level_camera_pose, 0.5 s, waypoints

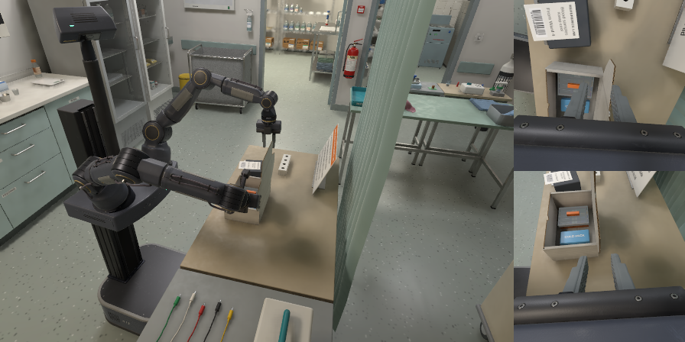R -3 717 897, 26 63 73, 96 -7 -28, 32. L 76 693 1293, 5 100 1, 98 -5 -19, 32. Base. Camera 1771, 1 55 84, 100 -3 0
R499679474526563573596493472032 L519673573505600501598495481032 B500500500

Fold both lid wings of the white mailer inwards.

R503684483520561577597499475032 L526679575500600496597499476032
